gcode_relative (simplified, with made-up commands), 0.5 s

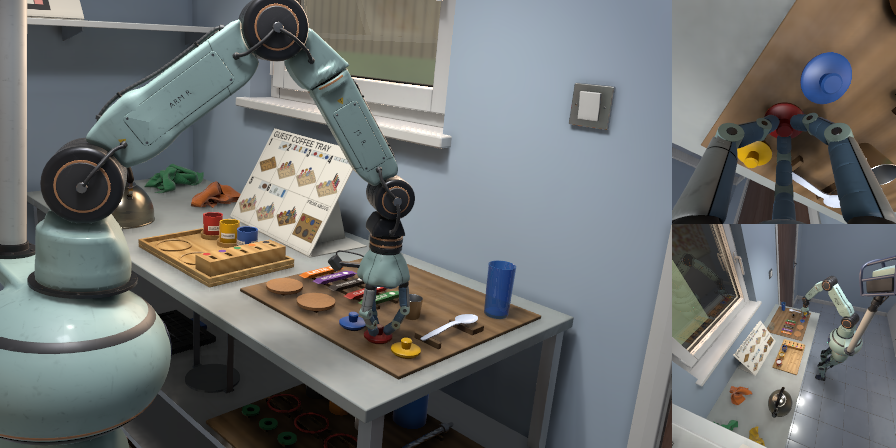R 441 -227 37, 0 0 -100, 98 18 0, 16, tips 0 -15 148, 15 9 147, -14 8 148. Base. Camera -398 -1020 560, 64 71 -28, 75 -66 5

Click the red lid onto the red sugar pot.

G91 G1 X-0.2 Y0.0 Z13.5 A0.0 B0.0 C0.0 S0.0
M100 (thumb) 0.0 9.5 -5.6
M100 (index) -12.7 -7.3 -7.6
M100 (middle) 12.9 -7.3 -8.1
